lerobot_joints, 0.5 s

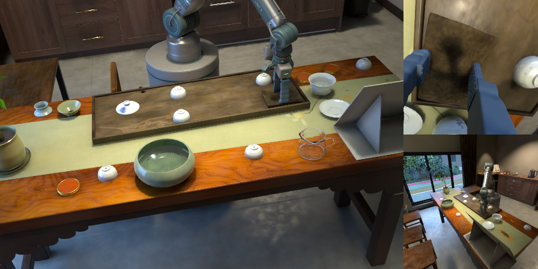R joints -16 32 104 5 50 -59, 523 154 26, -12 3 -99, -94 32 13, 62. Torso joints 47. Base. Camera 1690 -800 977, -70 36 -61, 50 86 -6
{"j1.pos": -15.6, "j2.pos": 32.5, "j3.pos": 103.5, "j4.pos": 4.7, "j5.pos": 50.1, "j6.pos": -58.8, "grip.pos": 69, "t1.pos": 46.6, "forward.pos": 0.0, "left.pos": 0.0, "turn_left.pos": 0.0}

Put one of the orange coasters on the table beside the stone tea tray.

{"j1.pos": -11.6, "j2.pos": 23.9, "j3.pos": 104.6, "j4.pos": 3.8, "j5.pos": 57.9, "j6.pos": -61.9, "grip.pos": 69, "t1.pos": 46.7, "forward.pos": 0.0, "left.pos": 0.0, "turn_left.pos": 0.0}
